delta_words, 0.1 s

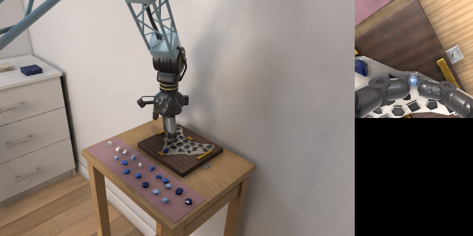R -14 535 845, 0 100 0, -19 0 98, 9, tips 0 -17 158, 30 124 157, 0 15 160, -30 125 157. Camera 1449, 2 48 88, 100 -3 0

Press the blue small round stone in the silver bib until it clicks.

R up 5 close 9t500505500i500500500m500495500r500500500
